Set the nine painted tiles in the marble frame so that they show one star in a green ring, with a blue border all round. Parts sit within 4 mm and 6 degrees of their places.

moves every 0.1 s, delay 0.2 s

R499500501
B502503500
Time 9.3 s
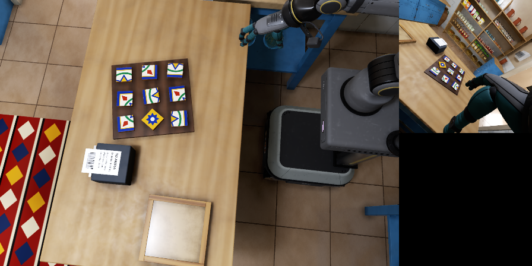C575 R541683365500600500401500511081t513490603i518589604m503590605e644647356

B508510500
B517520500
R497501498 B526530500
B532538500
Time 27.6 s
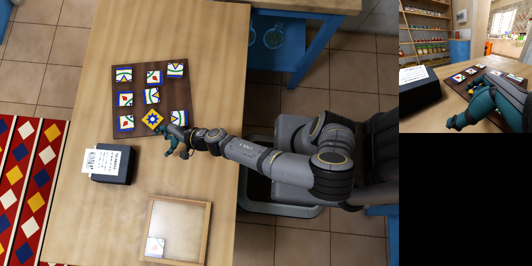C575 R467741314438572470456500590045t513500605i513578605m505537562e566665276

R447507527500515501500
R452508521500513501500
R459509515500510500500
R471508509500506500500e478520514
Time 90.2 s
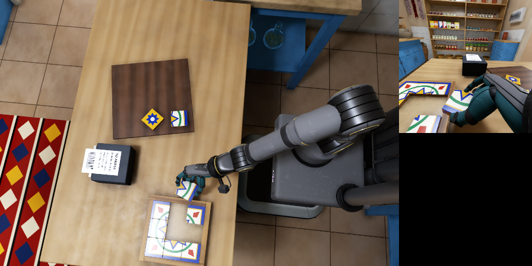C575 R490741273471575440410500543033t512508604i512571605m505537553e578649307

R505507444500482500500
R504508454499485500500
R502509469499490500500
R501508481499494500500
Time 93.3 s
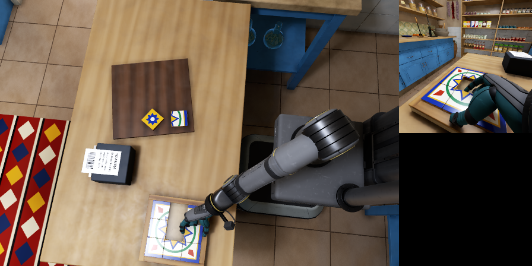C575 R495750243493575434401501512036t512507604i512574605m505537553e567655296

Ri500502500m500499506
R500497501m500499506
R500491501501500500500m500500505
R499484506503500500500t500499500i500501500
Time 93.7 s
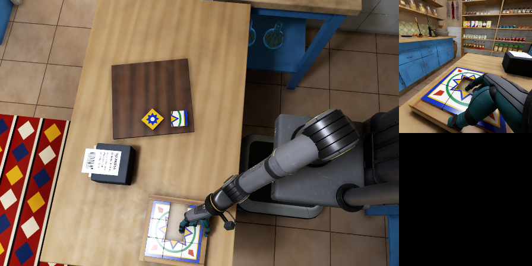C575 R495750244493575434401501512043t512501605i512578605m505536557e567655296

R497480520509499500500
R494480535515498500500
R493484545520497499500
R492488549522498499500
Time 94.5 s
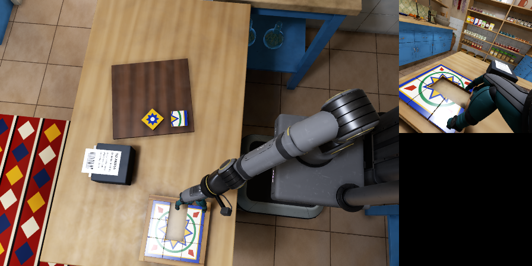C575 R492742263495591459400498509045t512500604i512579605m505536562e576649305

R491497550523497499500
R492498550523498500500
R492500549523498500500
R492500549523498500500
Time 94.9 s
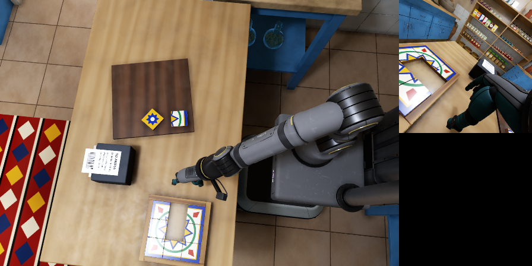C575 R489741282497599487400497505045t512500604i512579605m505536562e578649308

R492501549523498499500
R492502549523498499500
R492503549523498499500
R492505549523497499500
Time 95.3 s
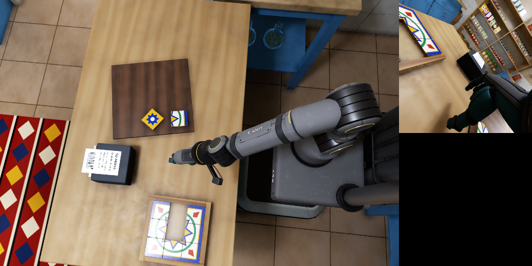C575 R487741300497599515400497501045t512500604i512579605m505536562e577649308

R492506549523497500500
R492508548523497500500
R493510545521498500500
R494512538518498500500e481508498
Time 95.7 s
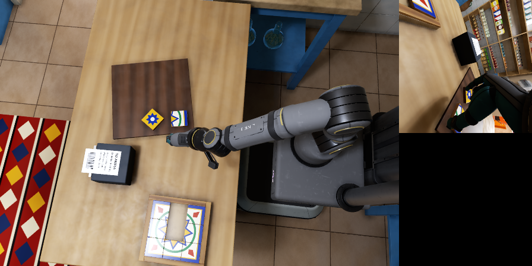C575 R484742319497591542400499497045t512500604i512579605m505536562e573650307

R496512527513499500500
R498510515508499500500
R499506507
R500503503
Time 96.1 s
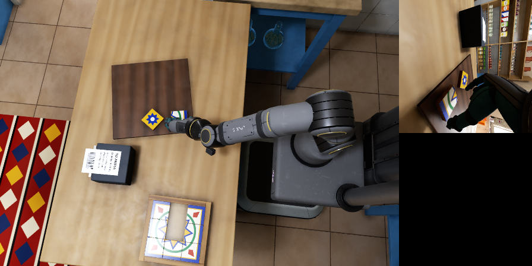C575 R482746334496579562400500494045t512500604i512579605m505536562e566653306

hold
hold
hold
R499505500
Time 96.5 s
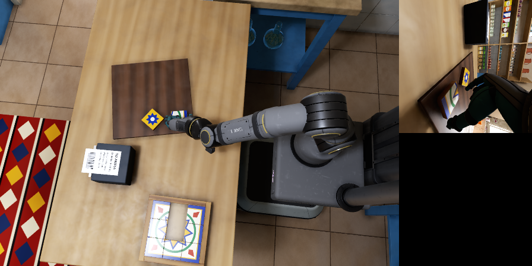C575 R482748336496576564400500494045t512500604i512579605m505536562e564654306

R499511500
R500514500
R500513501t500502500i500497500
R500509501t500508500i500491500
R500505501t500512500i500488500
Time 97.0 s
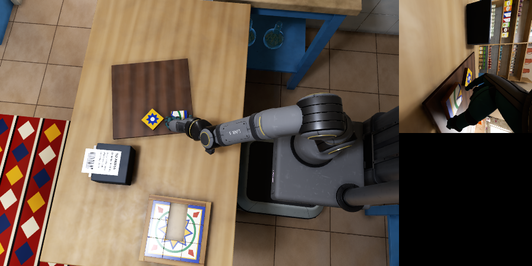C575 R481750335496576564400500494045t512500604i512579605m505536562e562655305

Rt500511500i500495500
Rt501499500
Rt501502500i501495500m500500499
Rt501506500i502489500m500500497
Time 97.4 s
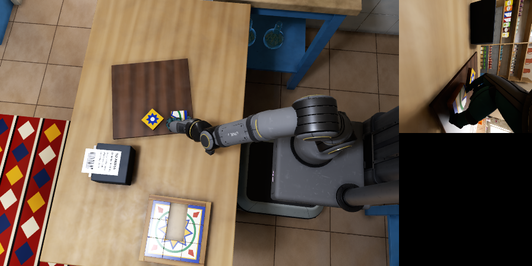C575 R482753335496576564400500494034t512507605i512572605m505536562e560656305

Rt500509500i501488500
Rt500509500m500500497
Rt501512499i501489499m500500497
R500499501
R500493501m500500497
R500486498500499500500
R500478487500494500500
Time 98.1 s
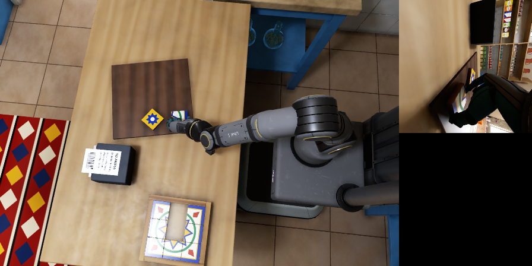C575 R482753335496576564400500494034t513507605i513569606m505537557e561656305

R501476475500487500500m500500498
R502479465500482500500
R503484460500479500500
R502489458500478500500m500501499
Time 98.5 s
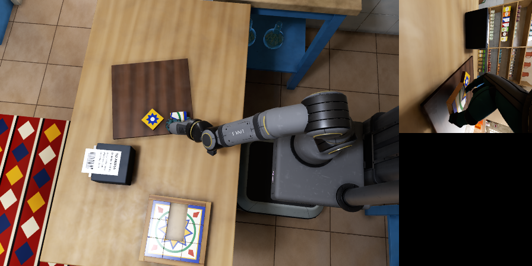C575 R482747331492576564401500487034t513507604i513569606m505537555e566653306

R502491457500478500500
R502494457500478500500
R502495458500478500500
R502497458499477499500
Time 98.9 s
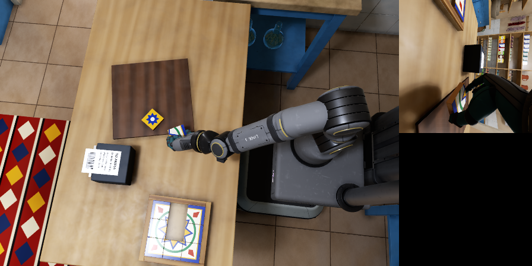C575 R482742316475576560408500461034t513507604i513569606m505537553e573650307

R502497458499477499500
R502498459499478500500
R502499459500478500500
R502500463500480500500
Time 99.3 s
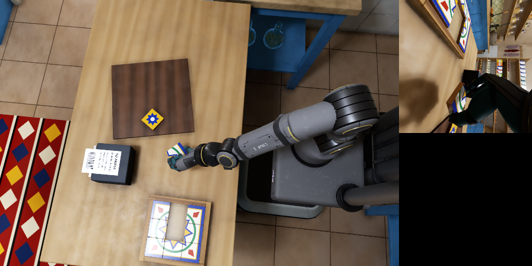C575 R482740300460576550422500437034t513507604i513569606m505538553e576649307

R501501466500482499500
R501501468499483500500
R501502465499481500500
R501501462499479500500
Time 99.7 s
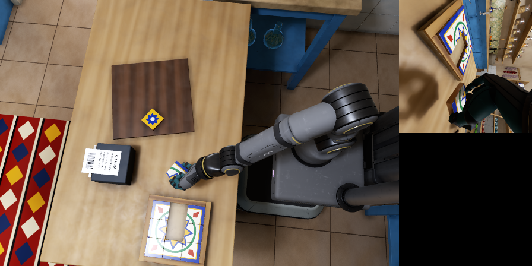C575 R483741286448576539440501420034t513507604i513569606m505538553e575649308

R500501458499477500500
R500503458499477501500
R500507461499479501500
R500510466499482500500
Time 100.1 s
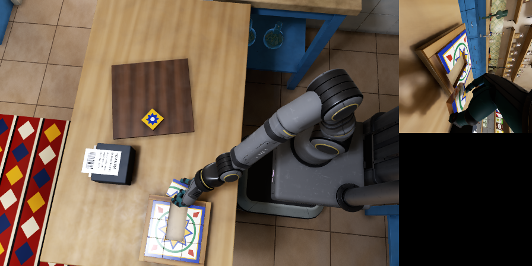C575 R483742272441577525462501408034t513507604i513570606m505538553e568652317

R500511476500487500500
R500510486500492500500
R500506494
R500503498499498500500e493506508
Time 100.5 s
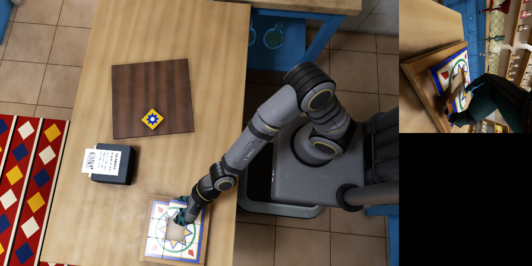C575 R483744260437577512482500402034t513507604i513570606m505538553e558658323

Re496504507
hold
hold
hold
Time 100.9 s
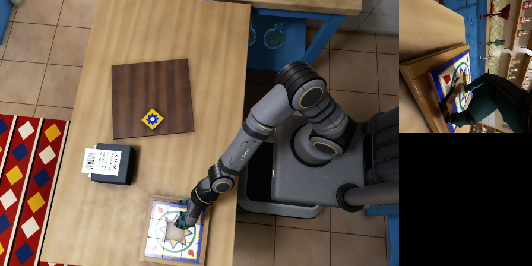C575 R483746257436577508487500401034t513507604i513570606m505538553e555660325

R500500501
R500502501
R500503502500500501500
R500505501e494506507
R500505501
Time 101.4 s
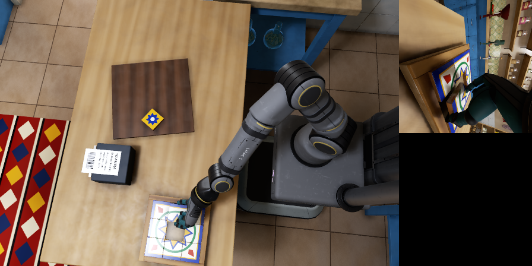C575 R483747257436576508487500401034t513507604i513570606m505538553e555661326

R500506501
R500506501
R500506502
R500504503
